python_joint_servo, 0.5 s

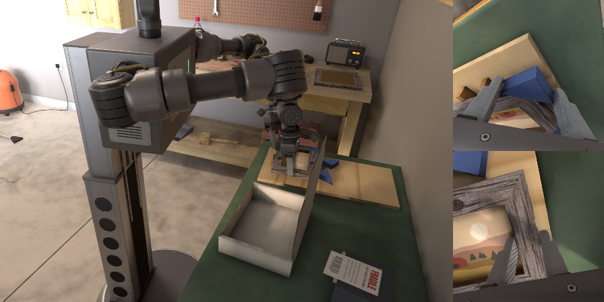R joints 100 -17 -117 83 -65 4 18, 492 78 914, 17 -3 -99, -13 -99 1, 30. L joints 77 59 -91 126 -59 -18 100, 456 264 907, 26 -32 -91, 76 65 -1, 65. Torso joints 764. Base. Camera 410 -889 1525, -13 85 -50, 98 17 4
right.servo_j([1.742, -0.293, -2.038, 1.444, -1.139, 0.063, 0.307])
right.gripper.move(0.030)
left.servo_j([1.340, 1.027, -1.594, 2.196, -1.026, -0.322, 1.750])
left.gripper.move(0.065)
torso.move(0.764)
base.move(0.000, 0.000, 0.000)

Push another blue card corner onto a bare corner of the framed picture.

right.servo_j([1.742, -0.286, -2.035, 1.455, -1.133, 0.053, 0.311])
right.gripper.move(0.000)
left.servo_j([1.339, 1.027, -1.595, 2.198, -1.025, -0.324, 1.751])
left.gripper.move(0.086)
